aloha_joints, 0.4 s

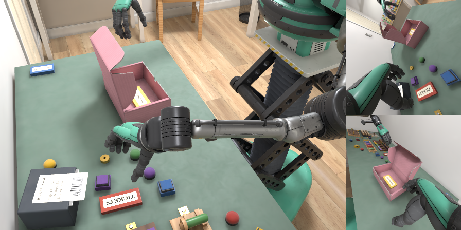R joints 46 79 -44 101 115 -60 -20, 454 -296 966, -22 30 -93, 80 60 0, 84, tips 15 -3 124, 21 96 126, 4 96 125, -12 97 122, -28 97 106. L joints 59 40 -38 67 89 -72 -87, 633 247 936, 40 -2 -92, -4 100 -4, 68, tips 15 -6 124, 21 -89 125, 4 -89 125, -13 -89 122, -28 -91 109. Torso joints 275. Base. Camera 702 691 1482, -27 -68 -68, -93 37 0
[1.026, 0.694, -0.668, 1.166, 1.550, -1.252, -1.519, 0.71, 0.015, -0.006, 0.124, 0.021, -0.089, 0.125, 0.004, -0.089, 0.125, -0.013, -0.089, 0.122, -0.028, -0.091, 0.109, 0.795, 1.382, -0.762, 1.764, 1.999, -1.055, -0.356, 0.87, 0.015, -0.003, 0.124, 0.021, 0.096, 0.126, 0.004, 0.096, 0.125, -0.012, 0.097, 0.122, -0.028, 0.097, 0.106, 0.275, 0.000, 0.000, 0.000]

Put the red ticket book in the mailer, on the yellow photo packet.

[1.118, 0.602, -0.687, 0.936, 1.560, -1.325, -1.769, 0.71, 0.015, -0.005, 0.124, 0.021, -0.088, 0.125, 0.004, -0.089, 0.125, -0.013, -0.089, 0.122, -0.027, -0.091, 0.109, 0.794, 1.384, -0.761, 1.766, 2.000, -1.054, -0.356, 0.87, 0.015, -0.003, 0.124, 0.021, 0.096, 0.126, 0.004, 0.096, 0.125, -0.012, 0.097, 0.122, -0.027, 0.097, 0.106, 0.275, 0.000, 0.000, 0.000]
